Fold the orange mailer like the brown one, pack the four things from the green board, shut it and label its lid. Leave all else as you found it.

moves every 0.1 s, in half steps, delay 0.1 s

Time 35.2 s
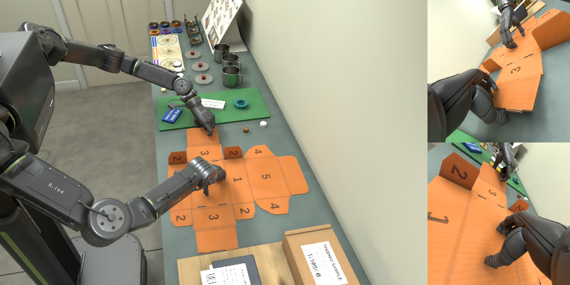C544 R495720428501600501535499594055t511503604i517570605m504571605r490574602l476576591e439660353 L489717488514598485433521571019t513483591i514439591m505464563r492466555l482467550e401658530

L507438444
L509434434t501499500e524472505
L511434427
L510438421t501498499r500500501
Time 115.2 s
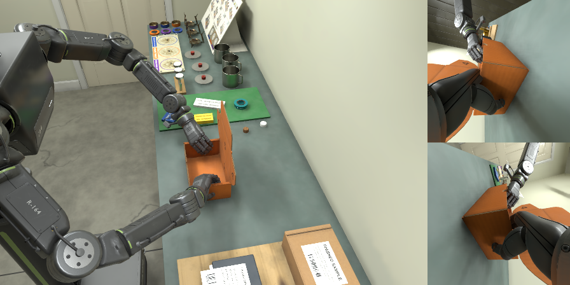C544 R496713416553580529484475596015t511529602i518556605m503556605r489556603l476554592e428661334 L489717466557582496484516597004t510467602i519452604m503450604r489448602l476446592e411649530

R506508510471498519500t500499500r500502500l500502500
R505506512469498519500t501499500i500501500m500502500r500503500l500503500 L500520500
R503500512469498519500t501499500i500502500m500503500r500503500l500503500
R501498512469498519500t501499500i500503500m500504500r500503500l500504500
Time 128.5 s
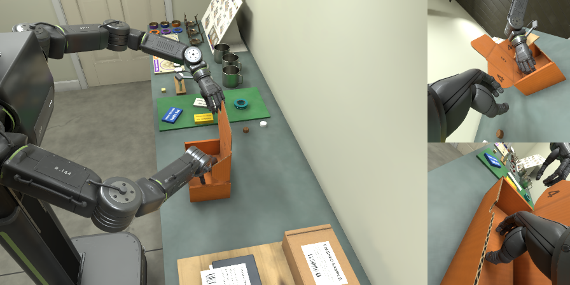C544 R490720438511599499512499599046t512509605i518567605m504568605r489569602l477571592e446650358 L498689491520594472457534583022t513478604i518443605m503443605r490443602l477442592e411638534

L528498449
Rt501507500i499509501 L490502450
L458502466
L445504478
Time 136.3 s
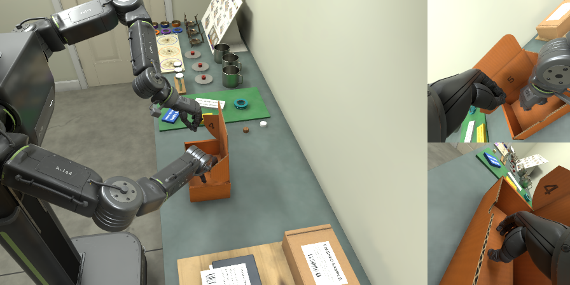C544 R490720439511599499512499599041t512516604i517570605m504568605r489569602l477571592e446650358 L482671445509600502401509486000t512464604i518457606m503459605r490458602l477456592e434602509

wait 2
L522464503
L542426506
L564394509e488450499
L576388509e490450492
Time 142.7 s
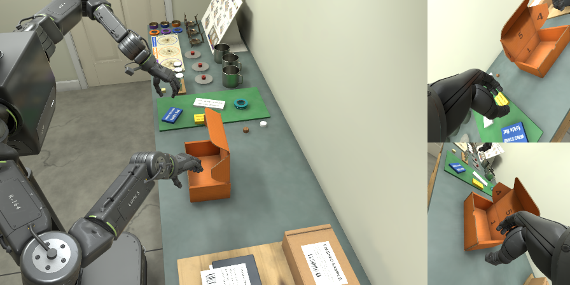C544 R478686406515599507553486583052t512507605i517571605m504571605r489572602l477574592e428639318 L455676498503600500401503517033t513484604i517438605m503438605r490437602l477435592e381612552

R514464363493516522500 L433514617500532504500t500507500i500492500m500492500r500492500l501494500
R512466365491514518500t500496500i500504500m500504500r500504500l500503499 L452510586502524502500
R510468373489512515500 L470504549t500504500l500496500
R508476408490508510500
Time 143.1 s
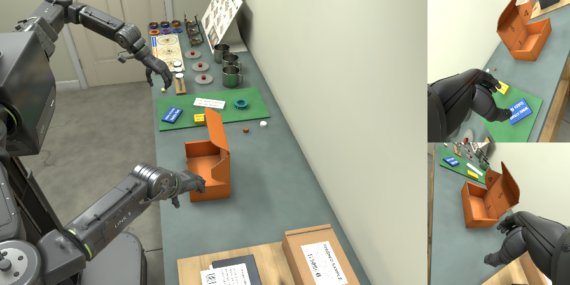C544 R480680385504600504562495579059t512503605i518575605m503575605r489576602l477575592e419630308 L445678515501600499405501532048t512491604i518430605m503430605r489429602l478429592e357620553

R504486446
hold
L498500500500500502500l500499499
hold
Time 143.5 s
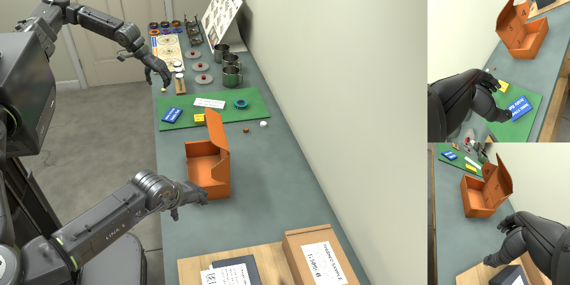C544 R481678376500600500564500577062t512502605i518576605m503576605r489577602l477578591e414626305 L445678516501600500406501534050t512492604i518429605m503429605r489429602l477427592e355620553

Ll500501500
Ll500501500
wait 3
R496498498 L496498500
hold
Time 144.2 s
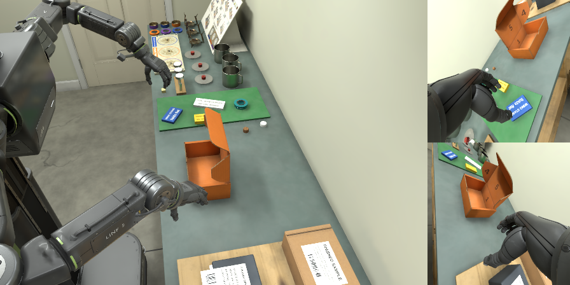C544 R481678376500600500564500577062t512502605i518576605m503576605r489577602l477578591e414626305 L445678516500600500406500534050t512492604i518429605m503429605r489429602l477428592e355620553

hold
hold
hold
B501500499
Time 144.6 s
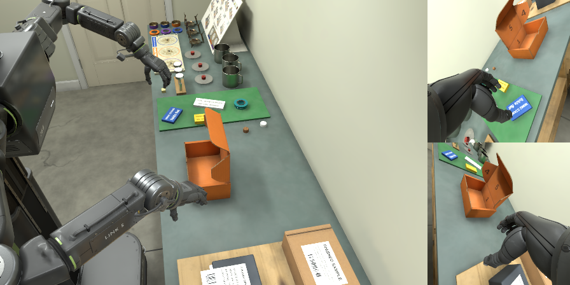C544 R480678376500600500564500577062t512502605i518576605m503576605r489577602l477578591e414626305 L444678516500600500406500534050t512492604i518429605m503429605r489429602l477428592e355620553

B508497490
B521492475
B532487461
B535486458
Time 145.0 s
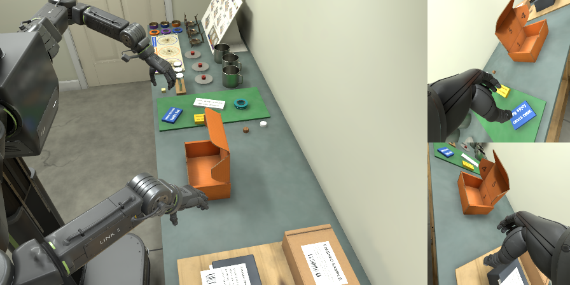C544 R482677369501600500567500574062t512502605i518576605m503576605r489577602l477578591e414626302 L452677512501600500407501538050t512492604i518429605m503429605r489429602l477428592e363620552

L509502493 B528488466
B515494482
hold
hold
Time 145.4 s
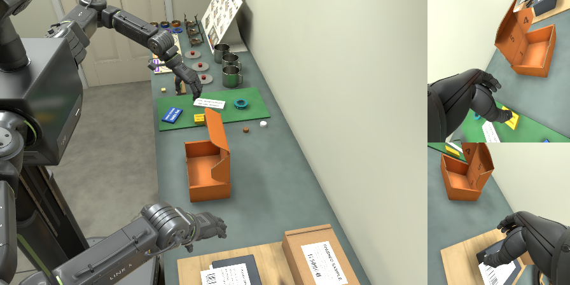C544 R491679354499600501573500568062t512502605i518576605m503576605r489577602l477578591e414626293 L473678498499600501411499545050t512492604i518429605m503429605r489429602l477428592e387621547

hold
hold
hold
hold
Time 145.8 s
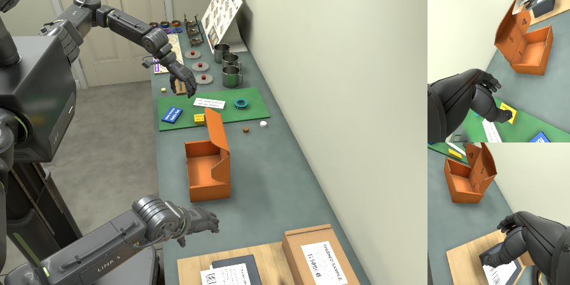C544 R488678356500600500573500568062t512502605i518576605m503576605r489577602l477578591e414626294 L470678501500600500411500545050t512492604i518429605m503429605r489429602l477428592e386621548

hold
hold
hold
hold
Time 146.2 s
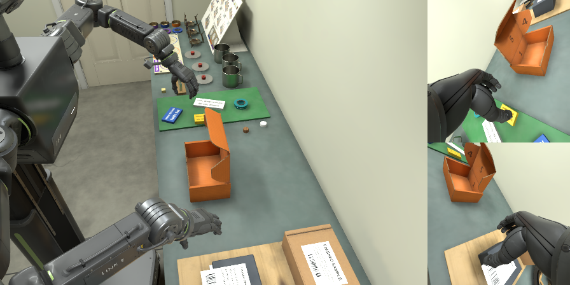C544 R488678356500600500573500568062t512502605i518576605m503576605r489577602l477578591e414626294 L470678500500600500411500545050t512492604i518429605m503429605r489429602l477428592e386621547

hold
hold
hold
L502502512500484500500t500501500i500499500l500499500
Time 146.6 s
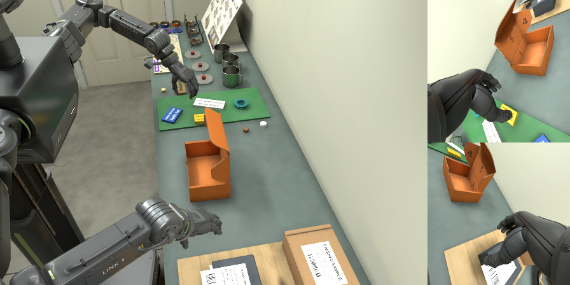C544 R489678356500600500573500568062t512502605i518576605m503576605r489577602l477578591e414626294 L471678500500600500411500545050t512492604i518429605m503429605r489429602l477428592e386621547

L510508523500468500500m500499500r500499500
L518512533500456500500i500499500
L520514535500450500500t500502500i500498500m500498500r500498500
L521514537500450498500
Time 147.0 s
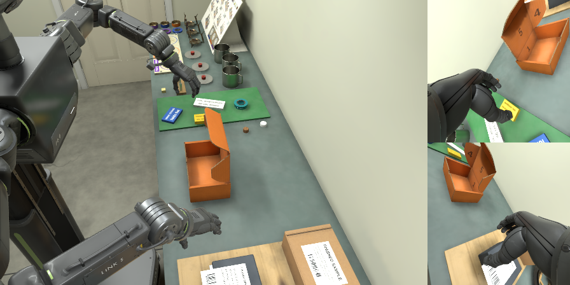C544 R489678356500600500573500568062t512502605i518576605m503576605r489577602l477578591e414626294 L472679503499600500405500531051t512493604i518429605m503428605r489428602l477426592e387620547

L521514537500448498500t500502500r500498500l500498500
L519514537502448498500
L519514539502448500500t500502500i500499500m500498500l500498500
L521514537502448500500r500499500
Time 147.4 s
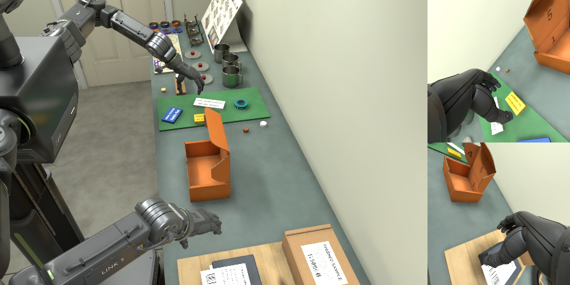C544 R489678356500600500573500568062t512502605i518576605m503576605r489577602l477578591e414626294 L476682509500600500400500503055t512494604i518427605m503427605r489426602l477424591e389620548

L521514537500448500500i500498500r500499500l500499500
L521514537500448500500r500499500
L521514537500448498500t500502500i500498500m501499500r500498500l500499499
L521514537502448498500
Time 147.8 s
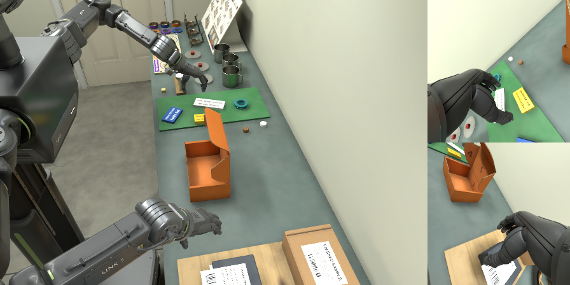C544 R489678356500600500573500568062t512502605i518576605m503576605r489577602l477578591e414626294 L479684515499600500403499476058t512496604i518425605m503425605r489425602l477424591e393618547

L521514539502448498500m500498500r500498500l500498499
L521514537502448500500i500499500
L521516537500448500500t500501500i500499500m500498500r500499500
L521516537500448500500i500499500
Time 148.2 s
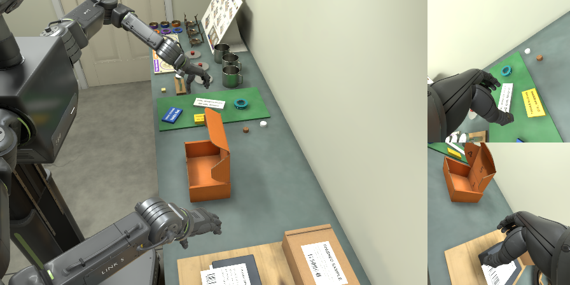C544 R489678356500600500573500568062t512502605i518576605m503576605r489577602l477578591e414626294 L483687521500600500414500450061t512497604i518424605m503424605r489423602l477422590e400617547

L519518537500448500500t500502500i500498500r500499500l500499500
L519520537502448500500m500499500
L519522537502448500500t500502500m500498500r500498500l500499500
L521526537502448500500i500499500
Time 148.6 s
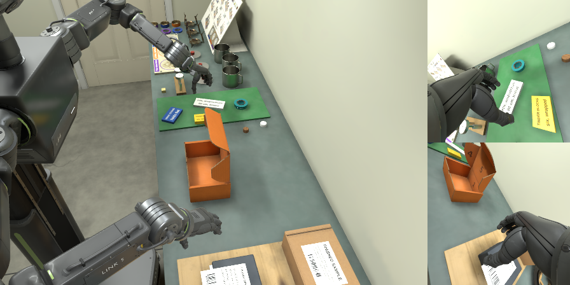C544 R489678356500600500573500568062t512502605i518576605m503576605r489577602l477578591e414626294 L486690527500600500431500428064t512499604i518422605m504422605r489422602l477420590e407616545

L521528537500448500500t500502500i500499500r500498500l500499500
L521532537500448500500i500499500
L519536537500448500500i500498500m500499500r500499500l500499499
L519538537502450500500
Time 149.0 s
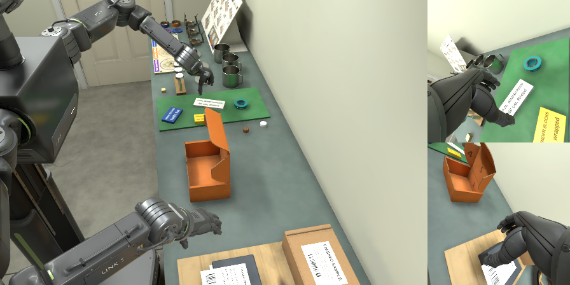C544 R489678356500600500573500568062t512502605i518576605m503576605r489577602l477578591e414626294 L490695533500600499454499411067t512501604i518421605m504421605r489420602l477421590e416617542

L518538535502452500500i500499500
L515526526502464500500
hold
L501504504
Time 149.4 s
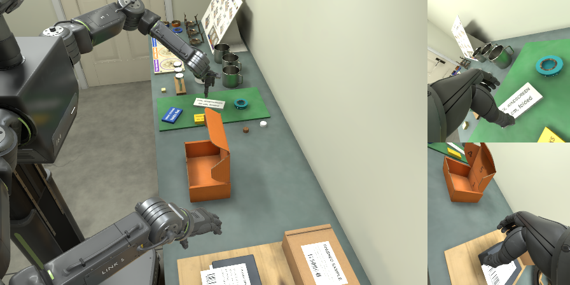C544 R489678356500600500573500568062t512502605i518576605m503576605r489577602l477578591e414626294 L493700538499600500476500403068t512501604i518420605m504420605r489420602l477422591e424619538

hold
hold
hold
L498534500
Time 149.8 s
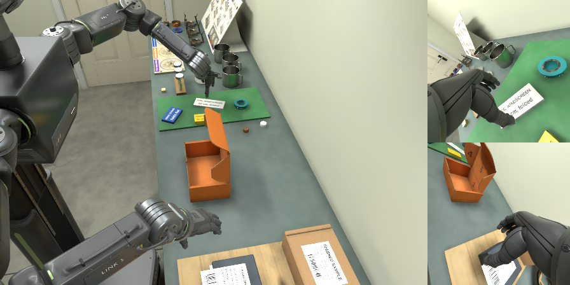C544 R489678356500600500573500568062t512502605i518576605m503576605r489577602l477578591e414626294 L493701538500600500478500402068t512501604i518420605m504420605r489420602l477422591e425619538

L498564498
L498580498
L496574499
L496564499
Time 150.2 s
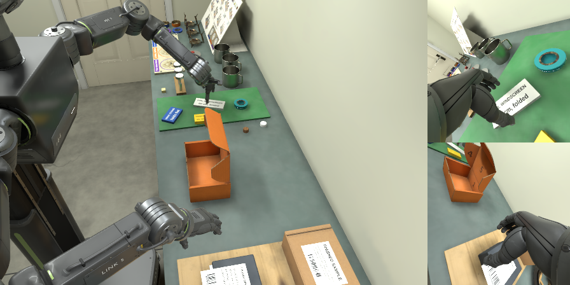C544 R489678356500600500573500568062t512502605i518576605m503576605r489577602l477578591e414626294 L493709538499600500478500402068t512501604i518420605m504420605r489420602l477422591e427622536

L496554499
L498536498
L498520500
hold
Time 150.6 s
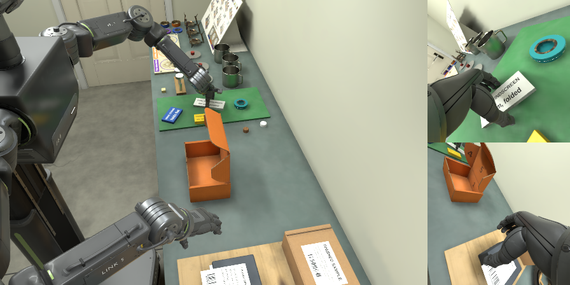C544 R489678356500600500573500568062t512502605i518576605m503576605r489577602l477578591e414626294 L492718538499600500478500402068t512501604i518420605m504420605r489420602l477422591e430627534

Lt500496500i500503500m500503500r500502500l500503501
Lt500490500i500509500m500509500r500507500l500509501
Lt500487500i500512500m500512500r500511500l500512501
Lt500487500i500512500m500512500r500511500l499510500
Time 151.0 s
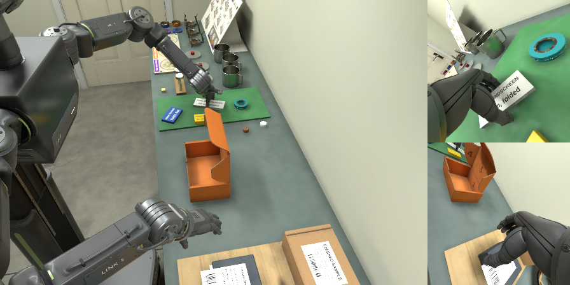C544 R489678356500600500573500568062t512502605i518576605m503576605r489577602l477578591e414626294 L493718538500600500478500402057t512495604i518426605m504426605r489424602l478429592e430627533

Lt500489500i500512500m500512500r500511500l499502499
Lt500497500i500501500m500499500r500504500l500498500
Lt501490500i500501500m500498500r500501499l500497500
Lt500487499i500501500r500501499
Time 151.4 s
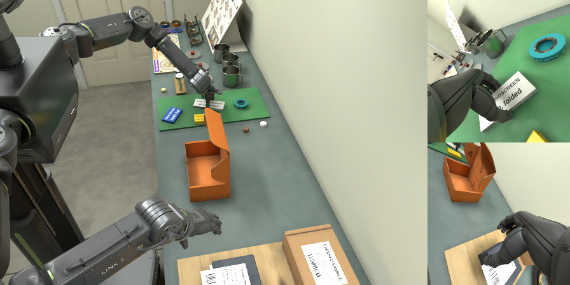C544 R489678356500600500573500568062t512502605i518576605m503576605r489577602l477578591e414626294 L492718538500600500478500402049t513493605i518432606m503432606r489433603l477433592e430627533

L498496498m500501500r501501500
L498486500i500506499m500504499r501501500l500502500
L498472500
L498446500e488472512
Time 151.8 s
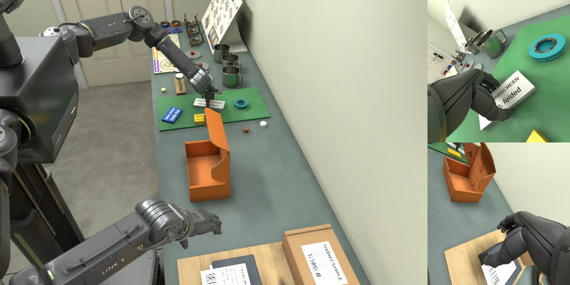C544 R489678356500600500573500568062t512502605i518576605m503576605r489577602l477578591e414626294 L492717538500600500478500402047t513490605i518430605m503430605r490430602l477433592e430627534

L498426498e484464515
L498436498
hold
L498482500
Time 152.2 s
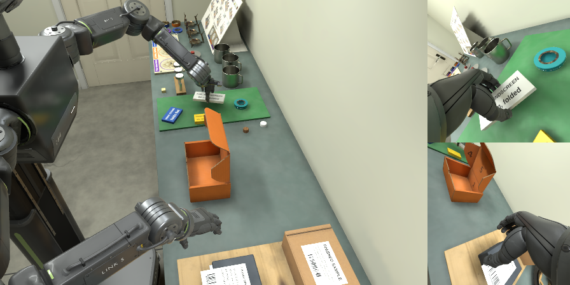C544 R489678356500600500573500568062t512502605i518576605m503576605r489577602l477578591e414626294 L492708538500600500478500402047t513491605i518431605m503430605r490431602l477434592e427623536

hold
hold
hold
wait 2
L484476468500514500500
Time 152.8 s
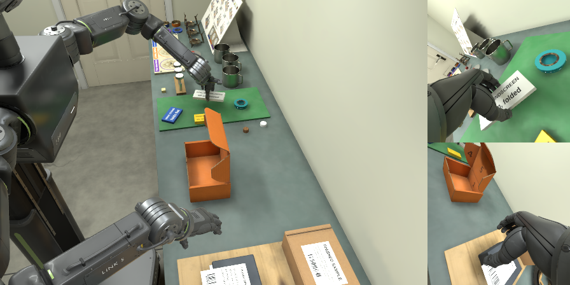C544 R489678356500600500573500568062t512502605i518576605m503576605r489577602l477578591e414625294 L493707538500600500478500402047t513491605i518431605m503430605r490431602l477434592e427622536

L473454436500530500500
L462442407500544500500
L456442396500550500500
L453454392500552500500
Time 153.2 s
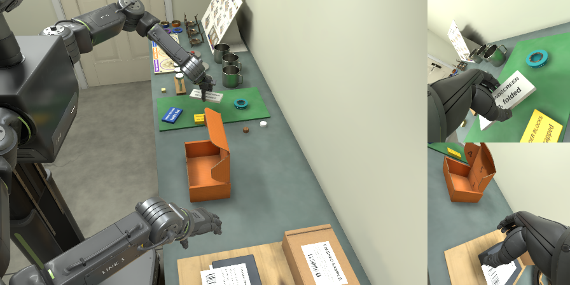C544 R489678356500600500573500568062t512502605i518576605m503576605r489577602l477578591e414625294 L489701529500600501464500407047t513491605i518431605m503430605r490431602l477434592e423620539

L455464390498552500500
L455476390498552500500e491490506
L457480392498552500500
L455484392498552500500
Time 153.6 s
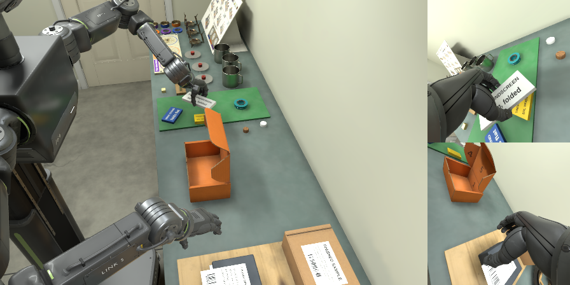C544 R489678356500600500573500568062t512502605i518576605m503576605r489577602l477578591e414626294 L482695513500600501440500420047t513491605i518431605m503430605r490431602l477434592e419618541

L455484390498552500500t499489499r500501500
L455486390498554500500
L456486388500552500500
L465488380500552500500e550496475
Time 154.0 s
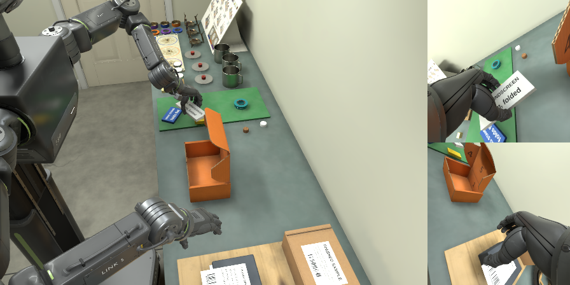C544 R489678356500600500573500568062t512502605i518576605m503576605r489577602l477578591e414626294 L476693496500600500420500440047t512490605i518431605m503430605r490430602l477434592e419618540

L476490370500548500500
L492492361498544500500
L508494357498538500500e610500418
L520498355498534500500e615494403
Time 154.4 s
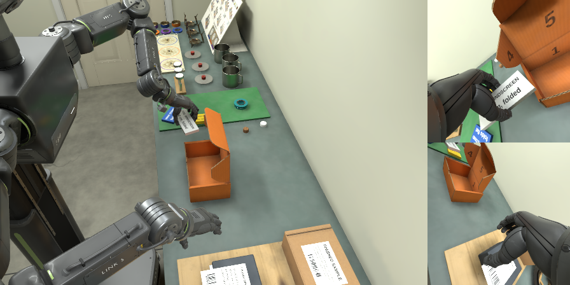C544 R489678356500600500573500568062t512502605i518576605m503576605r489577602l477578591e414626294 L473692476500600501407501462047t512490605i518431605m503430605r490430602l477434592e429618535

L528500357498530500500e617482389
L544506367500526500500e602484387
L557514381500522500500e587490392
L569524397500518500500e565506404
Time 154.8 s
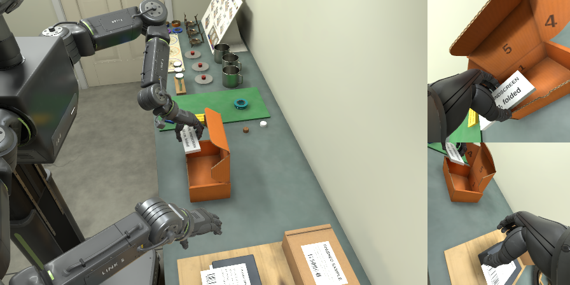C544 R489678356500600500573500568062t512502605i518576605m503576605r489577602l477578591e414626294 L478692454500600501403500477047t512490605i518431605m503430605r490430602l477434592e447616519

L574534412498516500500e550518414
L561556441e535534431
L541578467
L520596488
